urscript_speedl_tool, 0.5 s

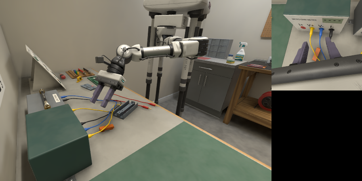R -132 243 441, -38 71 -59, -84 0 54, 46. Base. Camera 372, 1 40 92, 100 -3 0

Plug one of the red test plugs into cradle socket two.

speedl(in_tool([-0.133, -0.056, -0.187, 0.87, -0.06, -0.89]), a=5)
rq_move(149)
set_base([0.000, 0.000, 0.000])
